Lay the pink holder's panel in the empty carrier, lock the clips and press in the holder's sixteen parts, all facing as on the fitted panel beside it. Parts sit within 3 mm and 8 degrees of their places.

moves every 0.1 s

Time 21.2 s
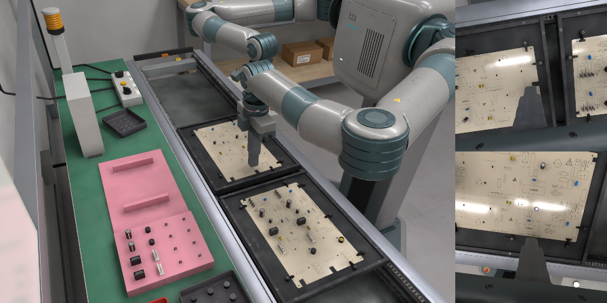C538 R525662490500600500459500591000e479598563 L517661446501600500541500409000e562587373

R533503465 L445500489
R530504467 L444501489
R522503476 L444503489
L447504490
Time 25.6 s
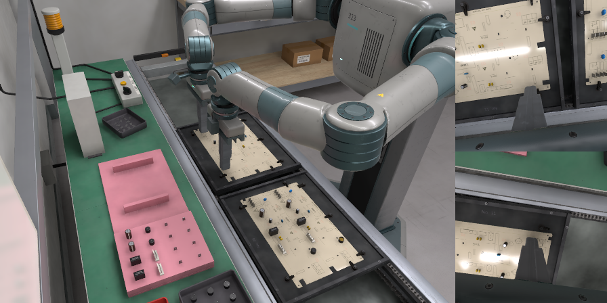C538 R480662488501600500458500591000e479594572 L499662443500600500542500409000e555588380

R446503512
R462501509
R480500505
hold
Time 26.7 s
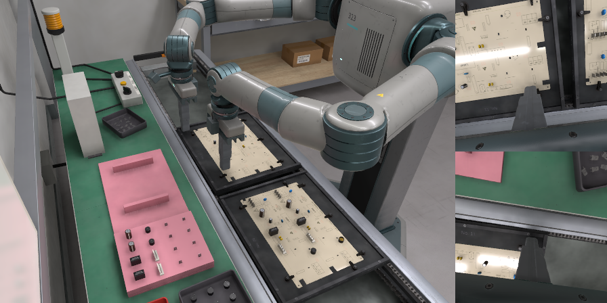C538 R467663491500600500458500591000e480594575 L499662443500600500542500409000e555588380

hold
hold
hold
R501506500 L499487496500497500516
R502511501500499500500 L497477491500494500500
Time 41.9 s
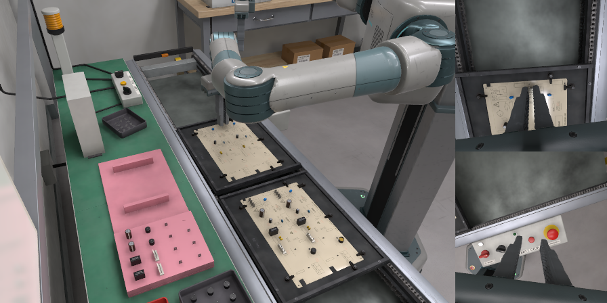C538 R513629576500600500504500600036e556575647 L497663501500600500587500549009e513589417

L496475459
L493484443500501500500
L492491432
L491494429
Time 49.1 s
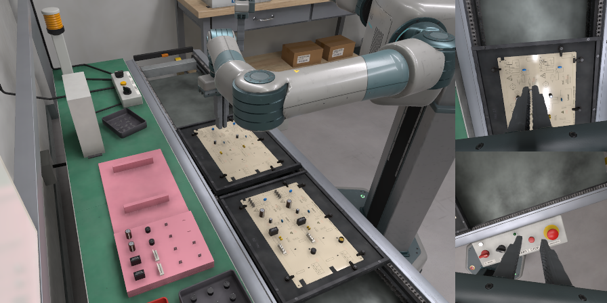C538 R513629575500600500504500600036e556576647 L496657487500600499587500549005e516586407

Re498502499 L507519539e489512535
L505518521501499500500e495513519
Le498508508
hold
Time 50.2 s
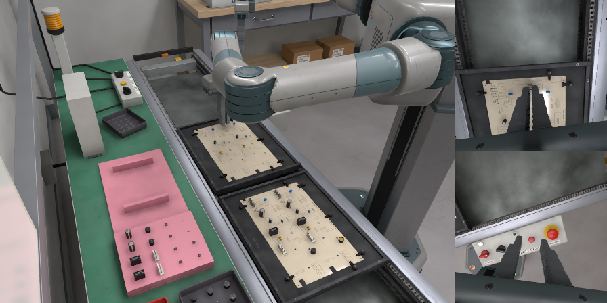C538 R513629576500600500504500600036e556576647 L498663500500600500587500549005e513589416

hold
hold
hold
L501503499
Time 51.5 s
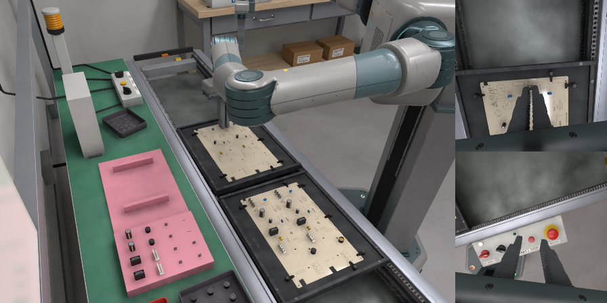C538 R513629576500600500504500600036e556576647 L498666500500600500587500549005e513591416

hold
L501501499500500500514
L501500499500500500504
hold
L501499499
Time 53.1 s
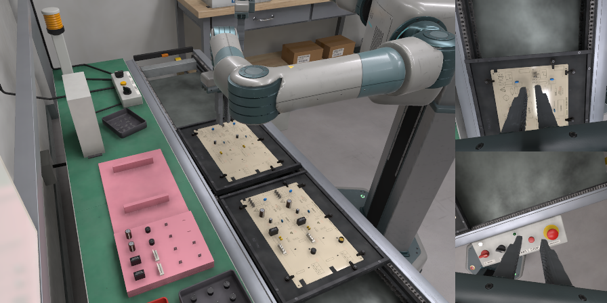C538 R513629576500600500504500600036e556576647 L498657492500600500587500549016e515586411

L494492435
L493494431
L493495430e529496446
L493495430500501500500e531493448
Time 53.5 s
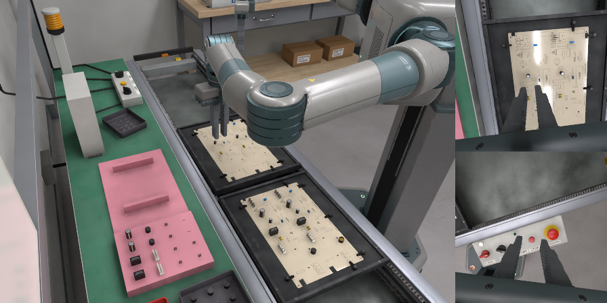C538 R513629575500600500504500600036e556576647 L495655469500600501587500549016e523585392

L493495431
L494495431
L494494431
L493495431
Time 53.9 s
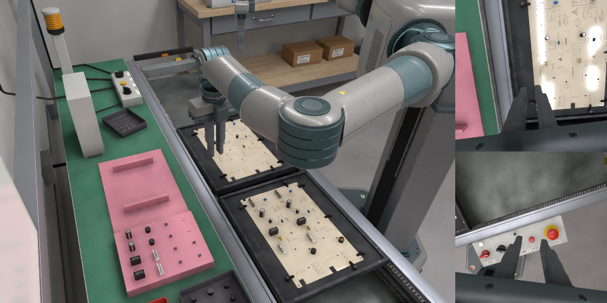C538 R513629575500600500504500600036e556577647 L492654446500600501588500548016e535583375

L493495431
L493495431499501500500e534497468
L494495431e533496471
L493495431e532497474
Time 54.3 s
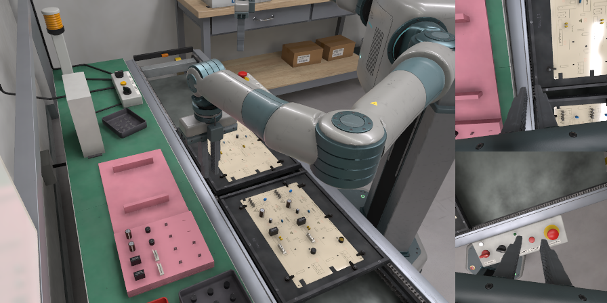C538 R513629575500600500504500600036e556576647 L489652423500600501588500547016e547582363

L494496431e531498476
L493495431e528498479
L493494431
L493494431
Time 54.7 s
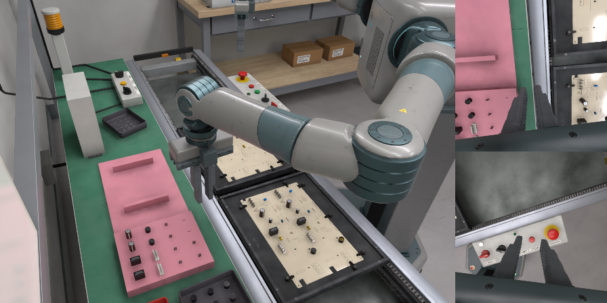C538 R513629575500600500504500600036e556576647 L487651400500600501588500547016e558581355

L494494432499501500500
L494496434
L495501443
L496507455
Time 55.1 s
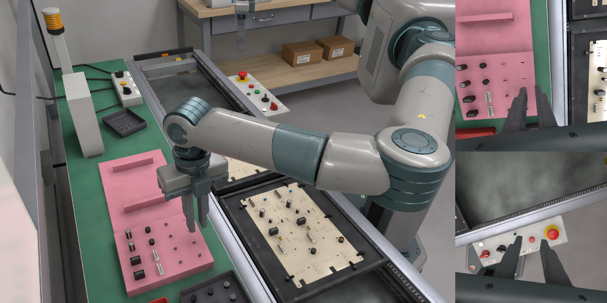C538 R513629575500600500504500600036e556576647 L484651379501600501589499546016e564582351

L498507474
L499504488
hold
hold
hold
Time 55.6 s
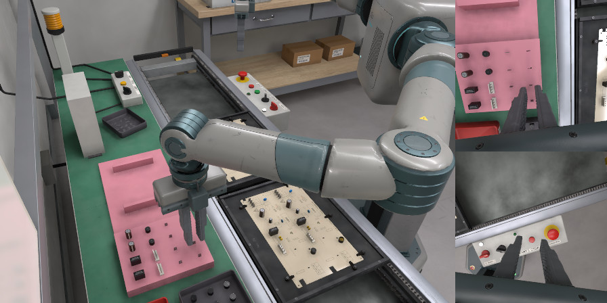C538 R513629575500600500504500600036e556576647 L484653374500600500589500546016e566582350

hold
hold
L501498502
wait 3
L501499501
hold
hold
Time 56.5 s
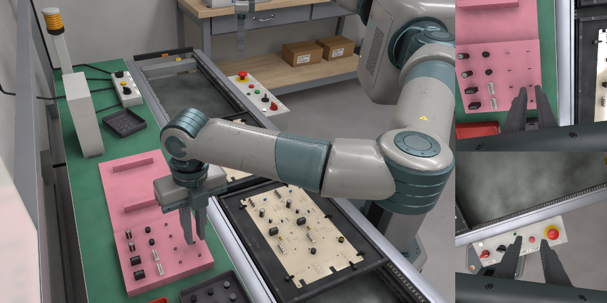C538 R513629575500600500504500600036e556576647 L484652374500600500589500546016e565582350

L502509501
L502517501
L502519501
L501513500
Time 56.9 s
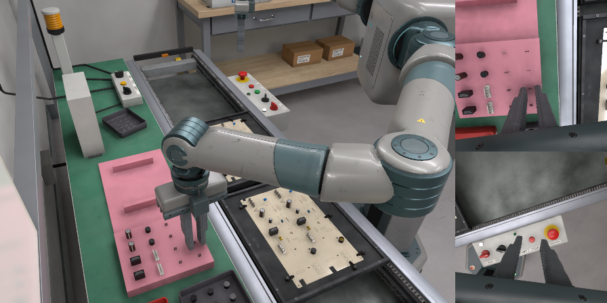C538 R513629575500600500504500600036e556576647 L484658374500600500589500546016e565584350

hold
hold
L501500501500500500484
hold
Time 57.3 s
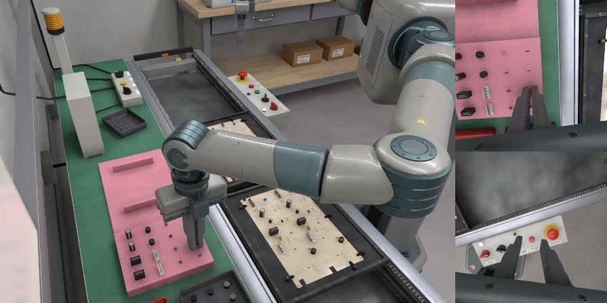C538 R513629575500600500504500600036e556576647 L484658374500600500589500546005e566584350

hold
hold
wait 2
L501498501
L501495501
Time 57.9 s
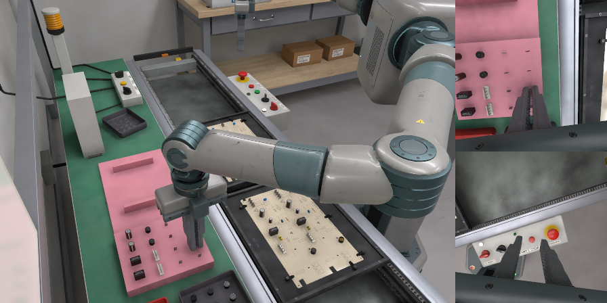C538 R513629575500600500504500600036e556576647 L484658374500600500589500546005e565584350

L501490501
L502485503
L503481511e497492501
L504480523e495491502
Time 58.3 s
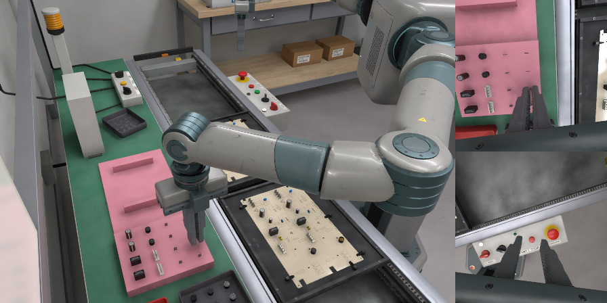C538 R513629575500600500504500600036e556576647 L484655375500600500589500546005e566583350

L505485541
L507492556
L508499565
L509502569501499500500
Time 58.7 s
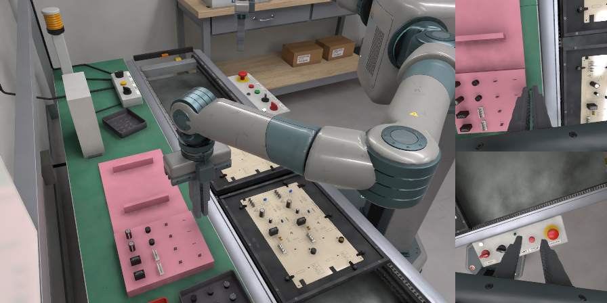C538 R513629575500600500504500600036e556576647 L486652394500600499589500546005e562582352

L510503569
L510503569e471500519
L510503569
L509503568
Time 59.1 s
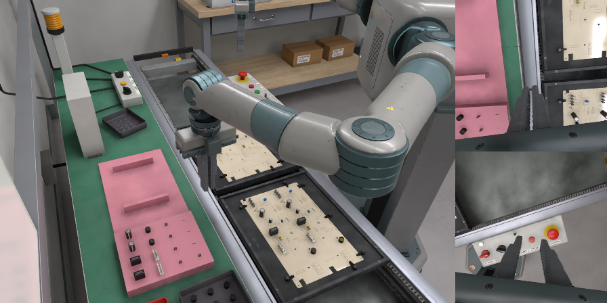C538 R513629575500600500504500600036e556576647 L489653417500600500588500547005e553582358

L509503568
L510503568
L510503568500499500500
L510503569e462501538
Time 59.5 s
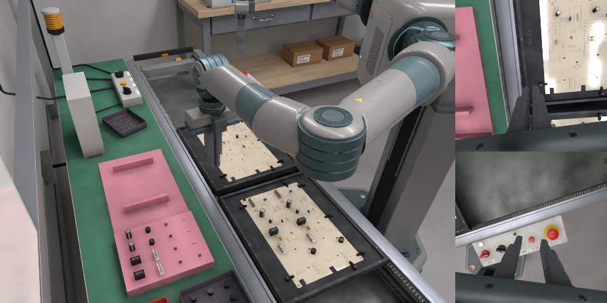C538 R513629575500600500504500600036e556576647 L492654439500600500588500548005e542583368

L509503569
L509503569
L509503568
L510503568
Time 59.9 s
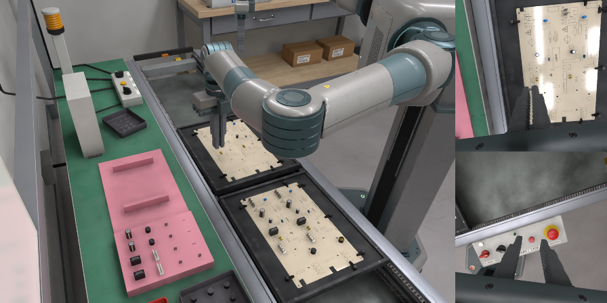C538 R513629575500600500504500600036e556576647 L495656462500600499588500548005e529584382

L510503568501499500500
L510503568
L509503568e472504558
L509505565e476504556
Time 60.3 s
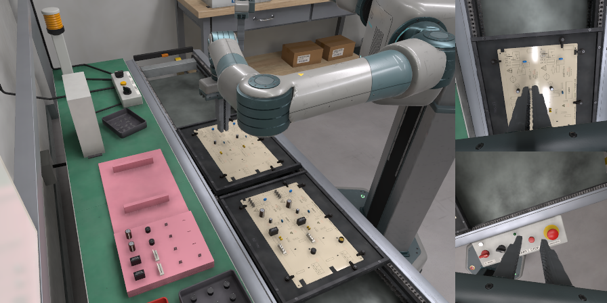C538 R513629575500600500504500600036e556576647 L498657485501600500587500549005e519586400

L507512552e482506547
L506519536e489513533
L504517519
L502509508
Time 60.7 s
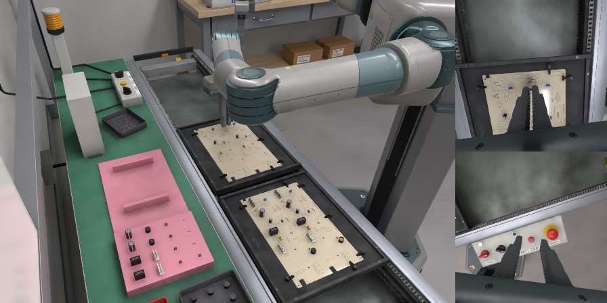C538 R513629576500600500504500600036e556576647 L500663497500600500587500549005e514588414

hold
hold
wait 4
L500500498
hold
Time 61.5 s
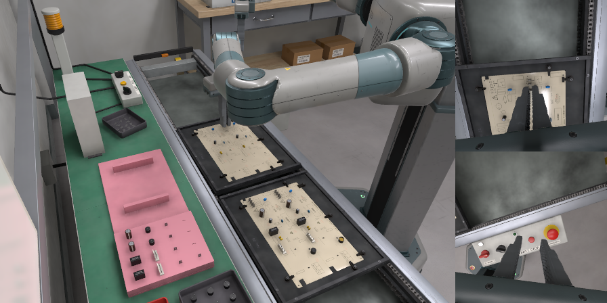C538 R513629576500600500504500600036e556576647 L499663498500600500587500549005e514589414

hold
L501499499
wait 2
L501502499
L501505499
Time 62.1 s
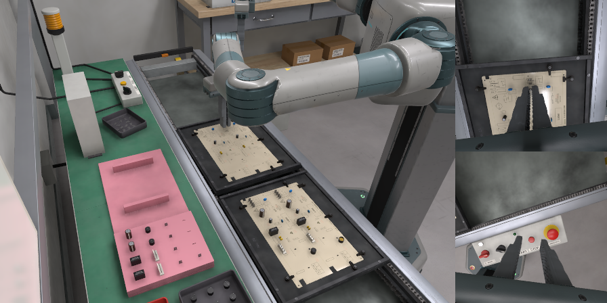C538 R513629576500600500504500600036e556576647 L499663497500600500587500549005e514589414

L501507499
L501506500
L501505500
L501504500
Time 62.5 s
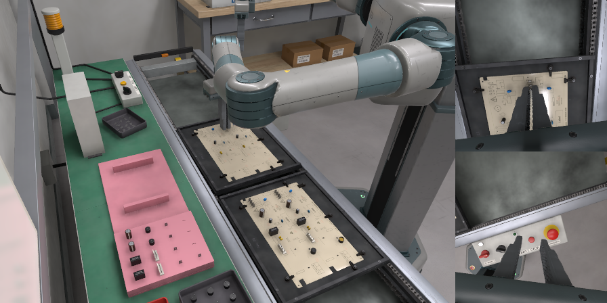C538 R513629576500600500504500600036e556576647 L499666497500600500587500549005e514590414

L501504499
L501503499
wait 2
L501501499
L501500499500500500514
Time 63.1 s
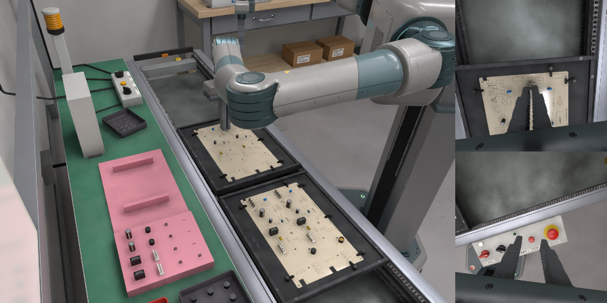C538 R513629576500600500504500600036e556576647 L499666497500600500587500549005e514591414

L501500499500500500504
hold
hold
hold
hold
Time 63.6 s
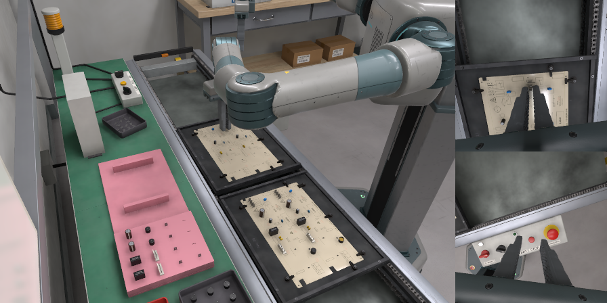C538 R513629576500600500504500600036e556576647 L499666497500600500587500549009e514591414

hold
L501493499
L501485498
L500475490
L499471478500500500507
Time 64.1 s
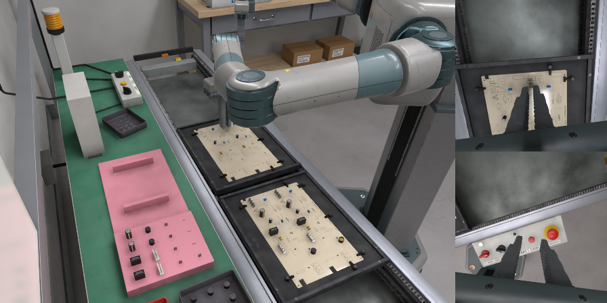C538 R513629576500600500504500600036e556576647 L499663497500600500587500549009e514589413

L498475459
L497484443
L496492432
L495495428e530493441
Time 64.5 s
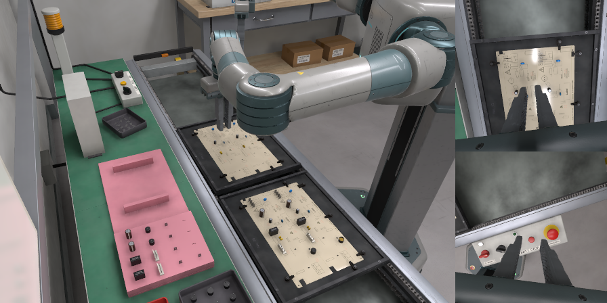C538 R513629576500600500504500600036e556576647 L498656484500600500587500549016e520585398

L494495427e533493443
L495495427500501500500
L495495428
L495495428
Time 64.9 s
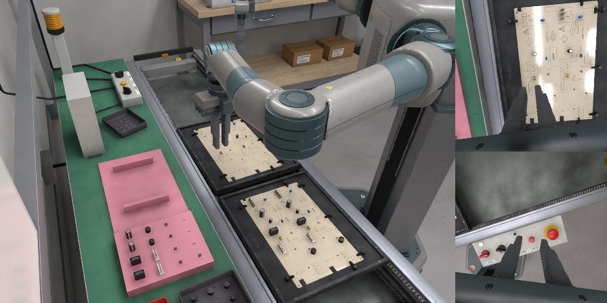C538 R513629575500600500504500600036e556577647 L496655456500600501588500548016e532583379

L495495428
L495495427499500500500
L495495427e539496464
L495495428499501500500e537494468
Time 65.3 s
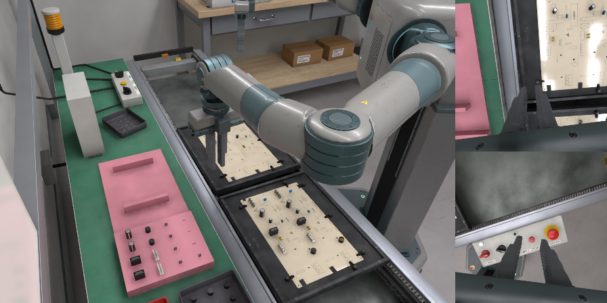C538 R513629575500600500504500600036e556576647 L494654432500600501588500548016e545583364

L495495428
L495495428
L495495428
L495495428
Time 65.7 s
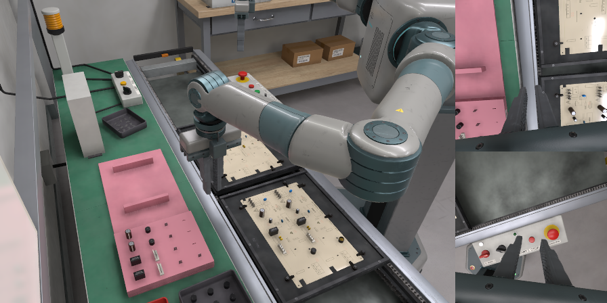C538 R513629575500600500504500600036e556576647 L491652408500600501588499547016e558582354

L495495428
L495494428
L495494429499501501500
L495495431e516498491
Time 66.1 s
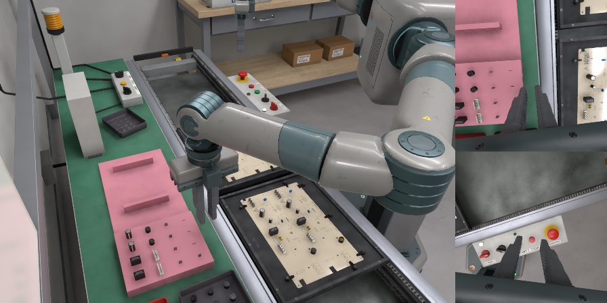C538 R513629575500600500504500600036e556576647 L489651384500600501588499547016e567582349

L496501440e511499494
L497506452e506500497
L498508471e501501499
L499504487499500500500
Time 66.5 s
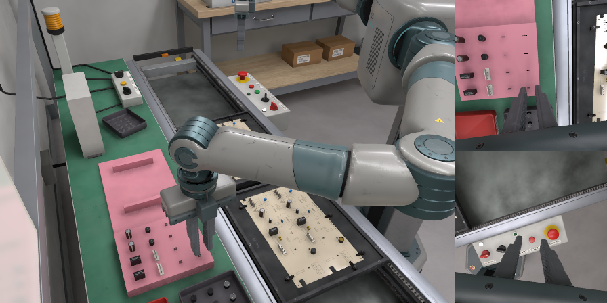C538 R513629575500600500504500600036e556576647 L488652366500600501589500546016e571582347

hold
hold
hold
hold
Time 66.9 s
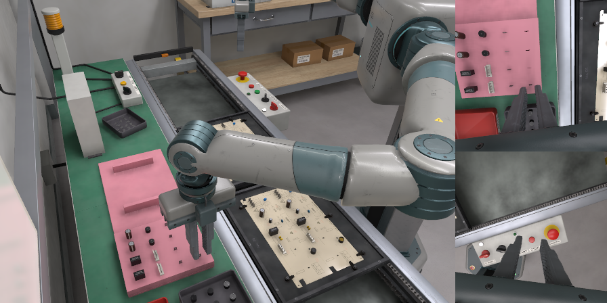C538 R513629575500600500504500600036e556576647 L487653365500600500589500546016e571582347

hold
hold
L501498502
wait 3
L501509501
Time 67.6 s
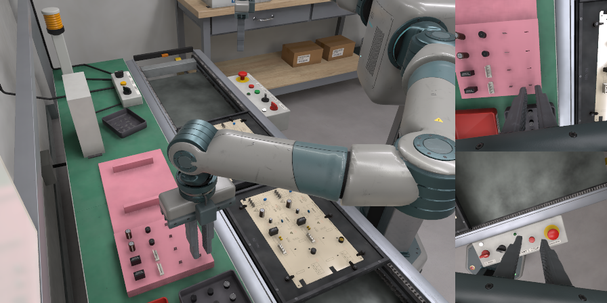C538 R513629575500600500504500600036e556576647 L487652366500600500589500546016e571582347

L501517501
L502519501
L501513501
L501506501
